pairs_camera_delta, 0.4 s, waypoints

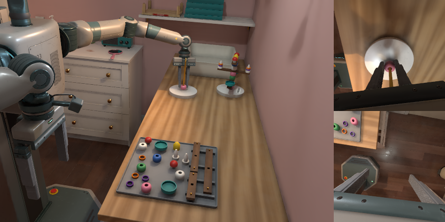R -286 153 685, -5 88 47, -16 46 -88, 128. L 99 -155 1690, -2 97 24, 99 -1 11, 33. Base. Camera 698, 5 -88 -47

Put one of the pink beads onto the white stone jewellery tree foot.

R: position x=+0 y=+0 z=+0 | L: position x=+0 y=+0 z=+0 rotation rx=-0.8 ry=+0.1 rz=-0.1 grip=+13 | base forward=+0 left=-1 turn_left=+0.0
